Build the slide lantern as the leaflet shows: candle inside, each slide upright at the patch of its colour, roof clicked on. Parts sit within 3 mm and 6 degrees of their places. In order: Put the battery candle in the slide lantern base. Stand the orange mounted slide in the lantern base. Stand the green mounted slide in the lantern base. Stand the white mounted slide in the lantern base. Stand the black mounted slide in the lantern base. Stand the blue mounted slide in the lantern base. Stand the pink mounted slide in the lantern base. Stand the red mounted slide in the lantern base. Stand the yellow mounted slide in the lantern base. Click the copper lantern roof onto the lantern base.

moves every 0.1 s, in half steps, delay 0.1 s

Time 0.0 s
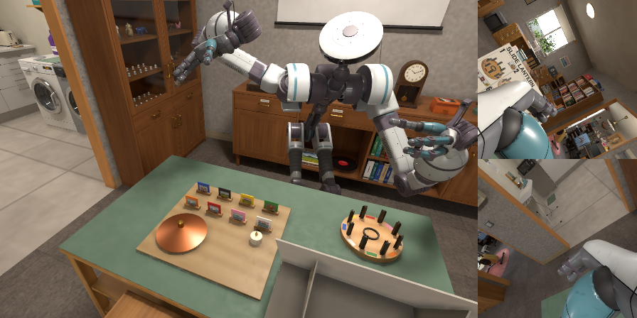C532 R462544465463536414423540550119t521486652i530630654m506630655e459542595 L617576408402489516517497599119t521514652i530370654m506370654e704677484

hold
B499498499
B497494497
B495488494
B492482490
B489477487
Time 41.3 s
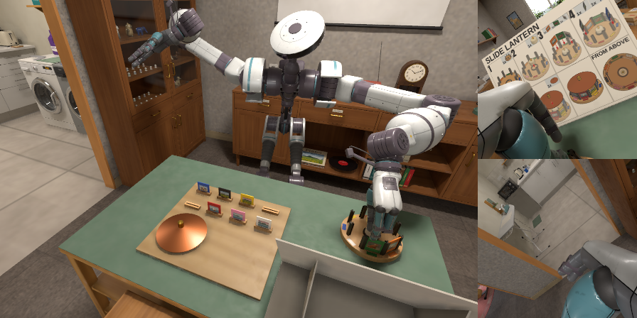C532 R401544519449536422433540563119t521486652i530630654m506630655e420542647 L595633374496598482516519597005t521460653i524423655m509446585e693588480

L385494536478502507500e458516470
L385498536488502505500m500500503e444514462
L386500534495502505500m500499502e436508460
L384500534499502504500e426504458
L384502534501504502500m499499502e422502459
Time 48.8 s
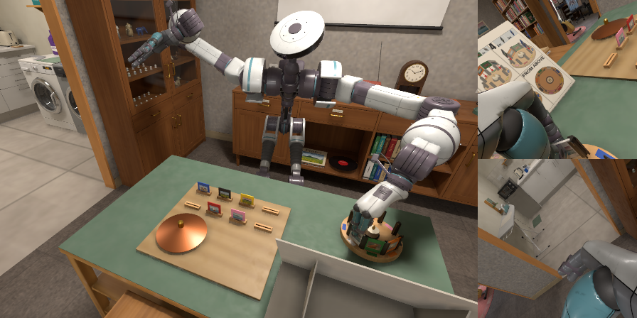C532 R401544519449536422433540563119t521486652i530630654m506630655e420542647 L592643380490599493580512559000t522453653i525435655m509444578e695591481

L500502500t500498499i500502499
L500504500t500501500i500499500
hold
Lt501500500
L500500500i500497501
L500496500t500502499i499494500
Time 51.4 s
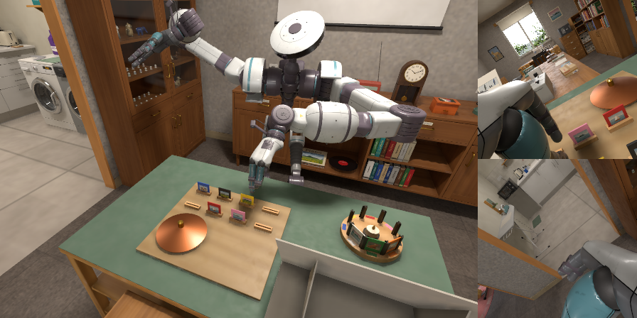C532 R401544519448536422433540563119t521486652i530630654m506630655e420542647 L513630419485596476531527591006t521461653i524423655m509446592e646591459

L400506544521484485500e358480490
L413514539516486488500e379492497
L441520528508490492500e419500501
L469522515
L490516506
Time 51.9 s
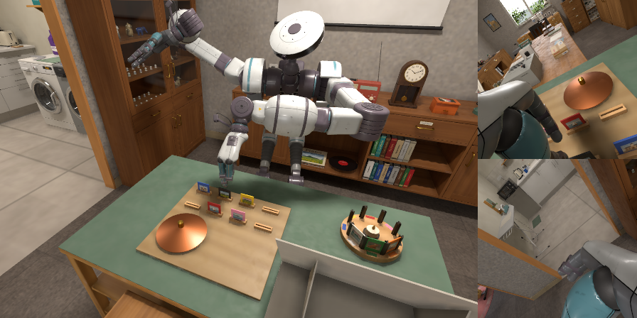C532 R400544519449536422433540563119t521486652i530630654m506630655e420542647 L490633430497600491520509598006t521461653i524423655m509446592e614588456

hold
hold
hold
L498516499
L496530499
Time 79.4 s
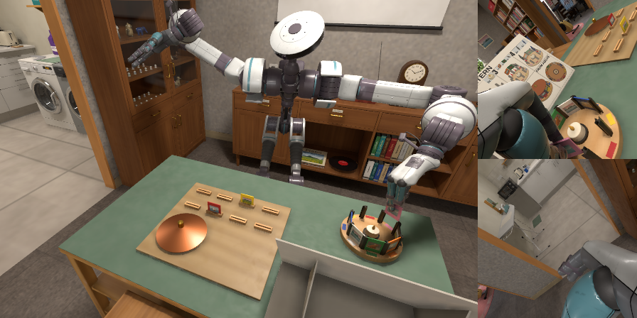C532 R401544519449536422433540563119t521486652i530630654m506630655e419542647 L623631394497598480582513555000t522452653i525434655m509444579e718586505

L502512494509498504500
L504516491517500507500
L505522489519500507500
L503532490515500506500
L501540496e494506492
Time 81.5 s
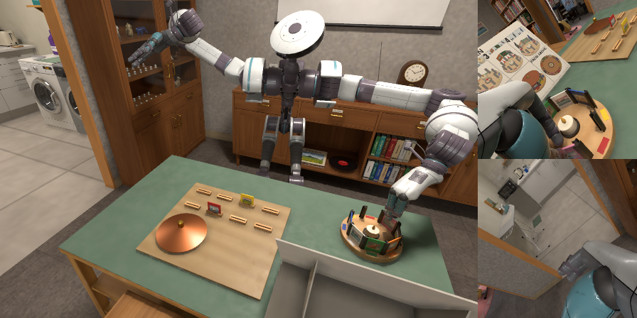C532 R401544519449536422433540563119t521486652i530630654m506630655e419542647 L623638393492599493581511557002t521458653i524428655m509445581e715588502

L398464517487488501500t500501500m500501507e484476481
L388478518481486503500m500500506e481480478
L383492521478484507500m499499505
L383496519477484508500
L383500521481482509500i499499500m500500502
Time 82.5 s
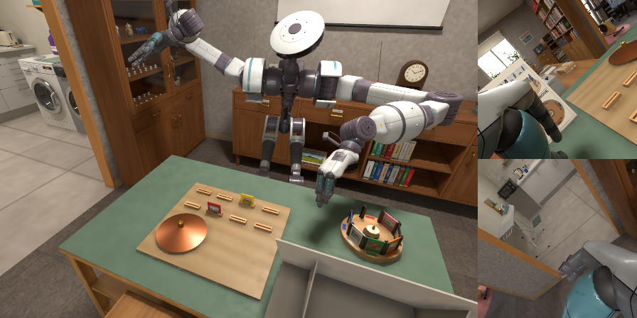C532 R401544519449536422433540563119t521486652i530630654m506630655e419542647 L566630400487595470560531574006t521460653i523423655m509446593e697585483

L382498515502480509500e407510438
L382500515502478509500e400512441
L382502515502478509500e393514443
L382500515502480509500e388512448
L382502515504480507500e380510452
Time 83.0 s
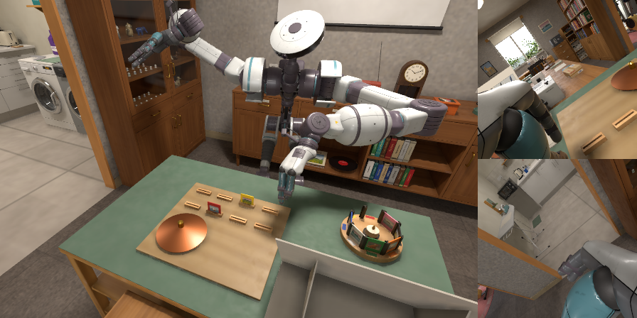C532 R401544519449536422433540563119t521486652i530630654m506630655e419542647 L536630404485594470543533584006t521460653i523423655m509446593e672588468

L380500514509482504500e373502456
L380500514515482500500e363492462
L379500512518482494500e355486470
L379498512520482489500e344480480
L382502510520484487500e341482489
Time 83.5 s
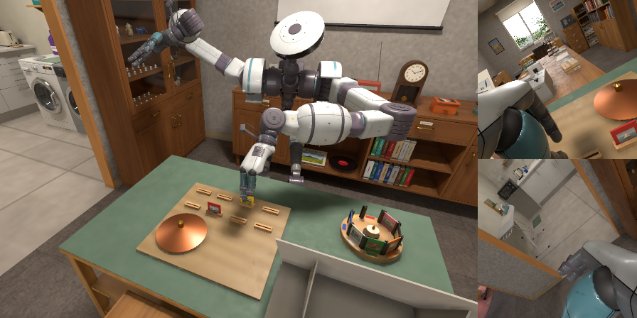C532 R401544519448536422433540563119t521486652i530630654m506630655e420542647 L505630408488597480528523593006t521460653i523423655m509446593e639588457

L387506512518486488500e355486499
L400512511513488491500e370494507
L432520507505492495500e413502508
L462522504502496499500
L489520501
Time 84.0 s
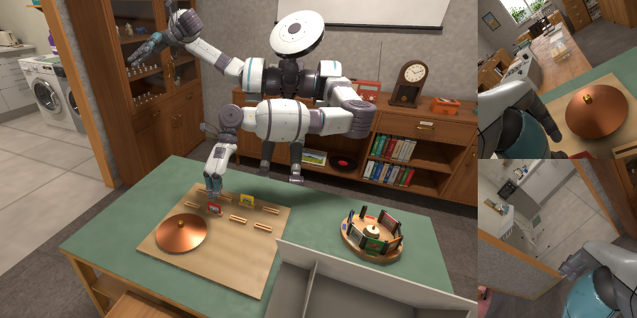C532 R400544519449536422433540563119t521486652i530630654m506630655e419542647 L482634411497600491519509598006t521460653i523423655m509446593e605586457

L498508499
hold
hold
L500514500
L498528499
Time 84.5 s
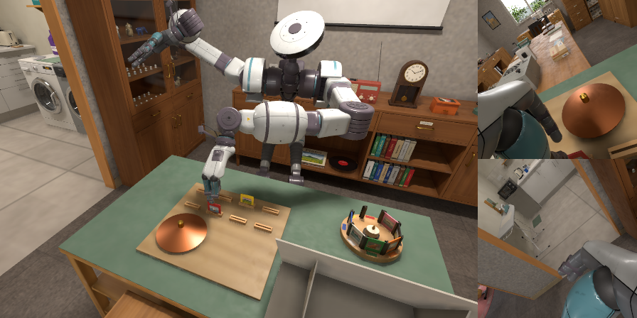C532 R401544519449536422433540563119t521486652i530630654m506630655e419542647 L481635411497600492519509598006t521460653i523423655m509446593e603587457

L500540500
L500540500i500502500
L499536502t500497501i500505500
L498524499e500508500
L500514500t500496500i501506500
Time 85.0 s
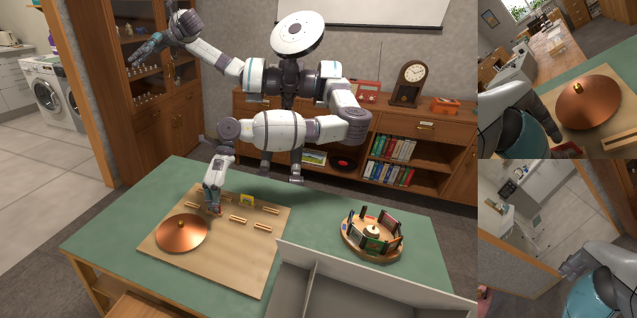C532 R401544519449536422433540563119t521486652i530630654m506630655e419542647 L481645411497600492519509598003t521459653i524426655m509446593e603592457

Lt500494500i501506500
Li501506500
Lt500495500i500505500
Lt500495500
Lt501497499i501504499
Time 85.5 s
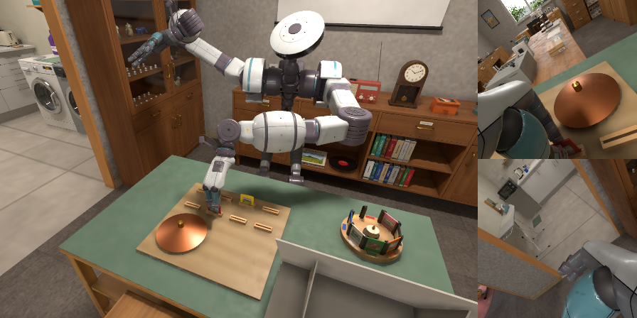C532 R401544519449536422433540563119t521486652i530630654m506630655e419542647 L481646411497600492519509598000t521453654i525433656m509446593e603593457

L500498500t501494497i501508497m500500497
L500482500t501491496i502511496m500501496
L500460500
L508438500498500501500t501490497m500500496e511466499
L525426500496500501500m500500496e528458497
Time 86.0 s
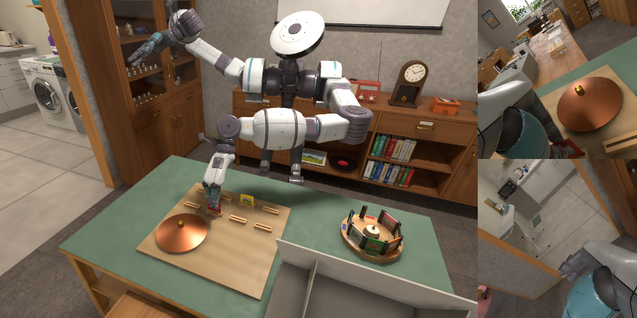C532 R401544519449536422433540563119t521486652i530630654m506630655e419542647 L481641411497600491519509598000t521453653i525435655m509447589e603591457

L556424498490500506500m500500496e564460494
L583436497485500509500m500500496e601474493
L607454495480500511500e627492496
L616474497479500511500m500500496e636502503
L619488496479498509500e632504510
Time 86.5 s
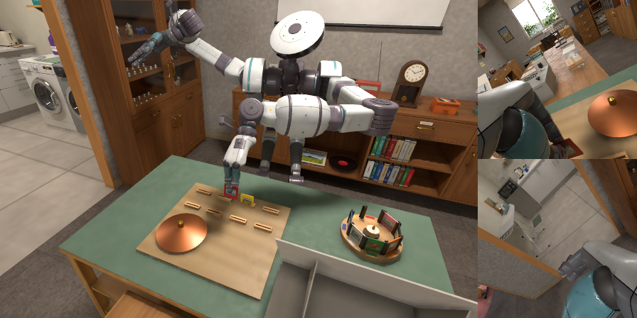C532 R401544519449536422433540562119t521486652i530630654m506630655e419542647 L499625410490597479518523596000t521453653i525435655m509446583e621584456

L619496496482498506500m500499497e624506516
L617502496488498499500e617504520
L617502494495498495500e603496525
L616500491498498491500e602494529
L616500491501498490500e597490534
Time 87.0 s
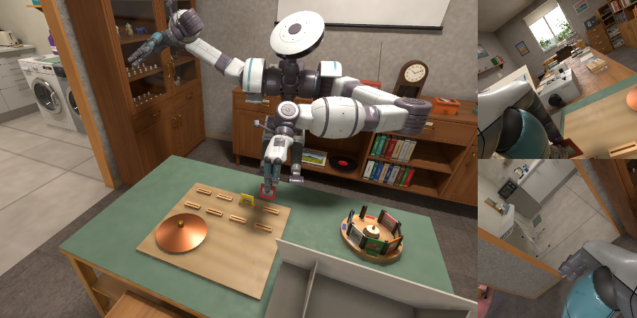C532 R401544519449536422433540562119t521486652i530630654m506630655e419543647 L529623408489594467516535592000t521453653i525435655m509445579e653584460

L616504493501498490500e594494537
L616498491500498492500e597496542
L617504494501498490500e594500545
L616500491501498490500e592494551
L614496491503500490500e583492553
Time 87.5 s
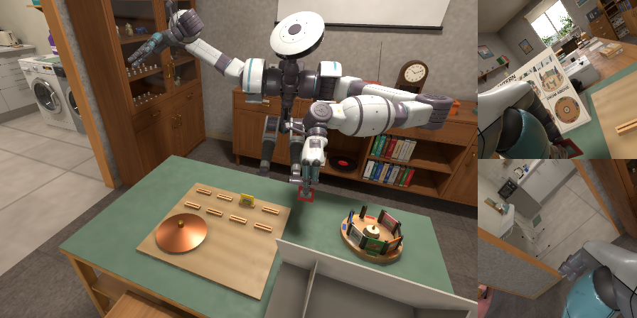C532 R401544519449536422433540562119t521486652i530630654m506630655e419543647 L559624406497594466518534592000t521453653i525435655m509445579e678584470

L616502493507500489500e581496554
L616502491513498489500e576494555
L615496489517498490500e566486555
L615498487521498491500e561490553
L615502489521500491500e555494552
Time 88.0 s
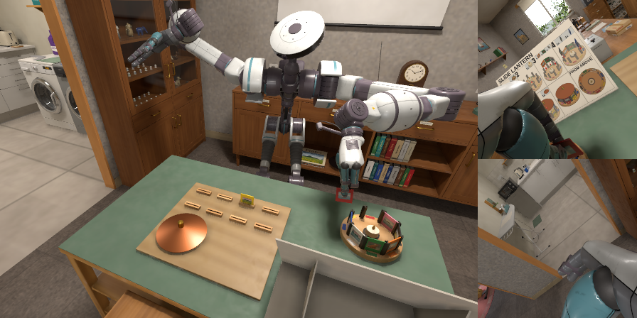C532 R401544519449536422433540562119t521486652i530630654m506630655e419542647 L589624404506597475520524595000t521453653i525435655m509445579e698581485

L608502489518500494500e554496554
L595506492513500497500
L569514495507500498500
L540516496
L517512498
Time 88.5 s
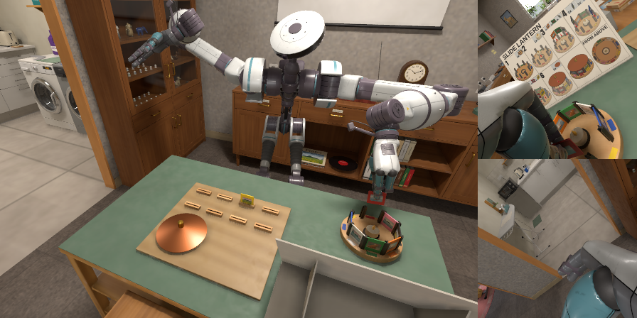C532 R401544519449536422433540562119t521486652i530630654m506630655e419542647 L613626403510599486520512597000t521453653i525435655m509445579e711582497

hold
hold
hold
L496504499498498499500
L494510500496496499500
L494514500496496499500
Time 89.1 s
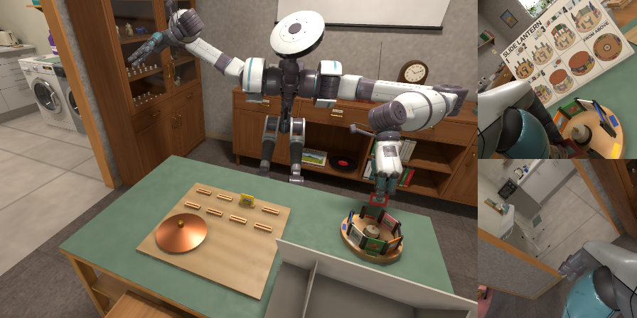C532 R401544519449536422433540563119t521486652i530630654m506630655e419542647 L614627403510598485520512597000t521453653i525435655m509445579e712583498

L496512501
L498510501
L498510501
L498510501
L498510501
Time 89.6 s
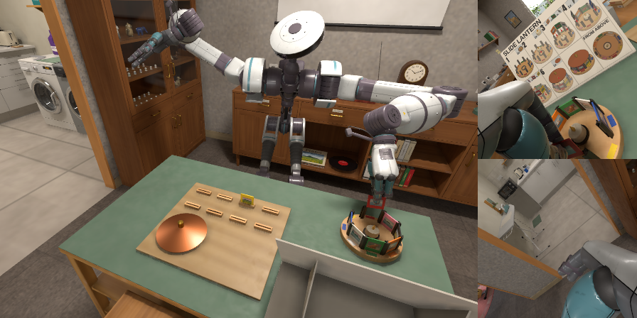C532 R401544519449536422433540563119t521486652i530630654m506630655e419542647 L613630403511598484518514597000t521453653i525435655m509445579e711584498

L502510499501500504500
L505512497504500509500
L511516497506500516500
L512520495507500520500
L509532496506500516500e512506516
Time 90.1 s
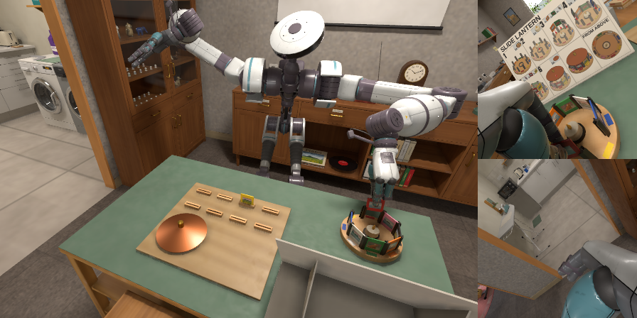C532 R401544519449536422433540563119t521486652i530630654m506630655e419542647 L613633403505599486517513598000t521453653i525435655m509445579e713586499

L504540499
L500538500
L498532499
L500518500
hold
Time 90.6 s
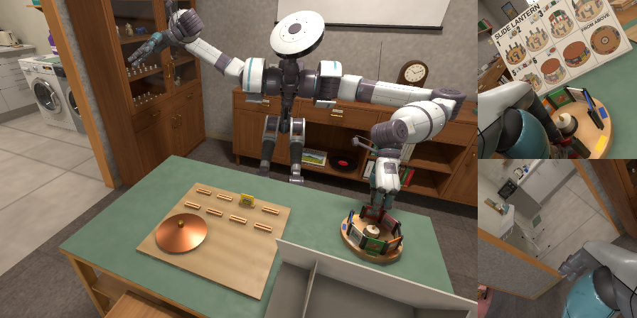C532 R401544519449536422433540563119t521486652i530630654m506630655e419542647 L614642402498599489517511598000t521453653i525435655m509445579e715588501

hold
hold
L498502499t501495499i501504499
L500504500t499500500i500501500
Lt500501500i500499500
L500500500
